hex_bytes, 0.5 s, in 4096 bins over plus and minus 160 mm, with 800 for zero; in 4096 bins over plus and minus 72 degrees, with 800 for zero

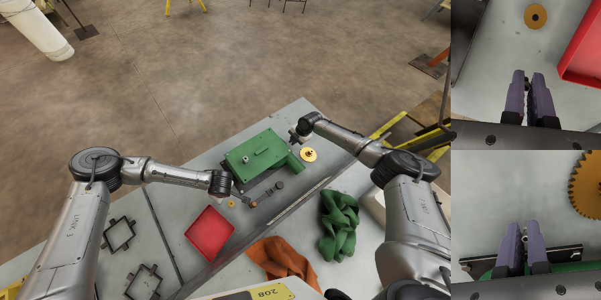R 369 713 392, 0 100 0, 55 0 -84, 8. L -16 652 107, 0 100 0, -57 0 -82, 8. Base. Camera 754, 0 90 43, 100 0 0

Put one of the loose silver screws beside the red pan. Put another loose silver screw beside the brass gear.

7FA8078D37FE7FD80FC077F1814B677FD80282FFFF800800800
